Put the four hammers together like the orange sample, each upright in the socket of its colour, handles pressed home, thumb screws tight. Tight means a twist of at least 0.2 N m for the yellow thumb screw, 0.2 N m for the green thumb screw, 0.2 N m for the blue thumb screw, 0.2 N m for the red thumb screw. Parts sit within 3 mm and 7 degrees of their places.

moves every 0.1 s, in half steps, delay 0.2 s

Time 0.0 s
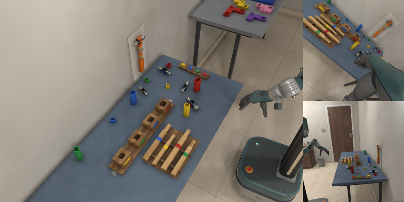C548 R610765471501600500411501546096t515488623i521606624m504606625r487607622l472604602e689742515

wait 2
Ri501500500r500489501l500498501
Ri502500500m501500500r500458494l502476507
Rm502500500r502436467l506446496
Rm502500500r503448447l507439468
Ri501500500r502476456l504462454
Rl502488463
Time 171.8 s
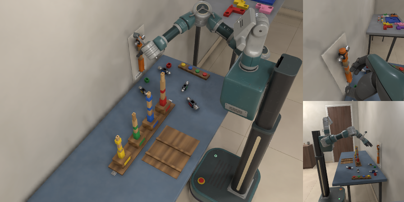C548 R473748566445577534553500585038t515521624i524573625m506573625r490540566l478540559e552692570

R521604523496520495500
R519606530494522493500
R515604537492522492500
R507602542491522490500
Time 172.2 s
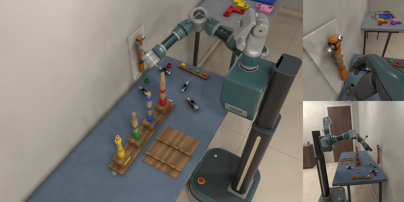C548 R477767571452579539563500578038t515521624i524573625m506573625r490540566l478540559e549704570

R502602545491522490500
R500602544492520492500
R499592540492516494500
R499580534495510495500
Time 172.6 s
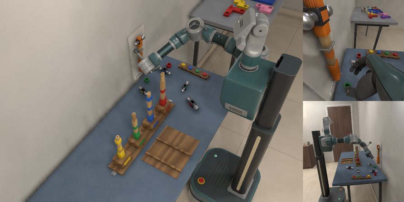C548 R478790580464584540575500566038t515521624i524573625m506573625r490540566l478540559e546718568

R499556519
R500536506500502500500
R500514500
R499504498
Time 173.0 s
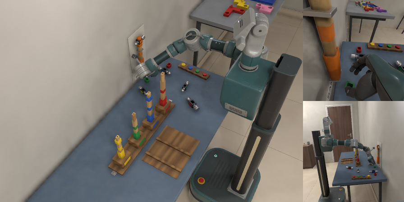C548 R478805586469587539579500562038t515521624i524573625m506573625r490540566l478540559e544728565

hold
hold
R499512496
R498528494500498500500
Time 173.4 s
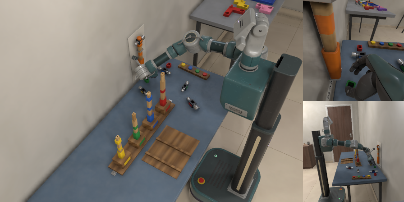C548 R478806587469587540579500561038t515521624i524573625m506573625r490540566l478540559e544728564

R498540494
R499542496t500502500i499498500m500498500
R501536496i499500500m500499500
R501522498t501508499i499497500m500497499r500500498l501500499
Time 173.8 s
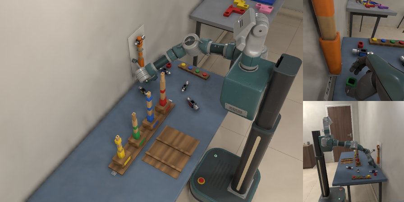C548 R477814586469587539579500562037t515521624i524573625m506573625r490540566l478540559e543734561

R501510498t500499500i500501500m500501500r500501500l501500500
Rt500505499i500498500m500497499r500500499l501500499
Rt499498501m500499501r500500501l500500501
Rt500502500i500499500m500499500
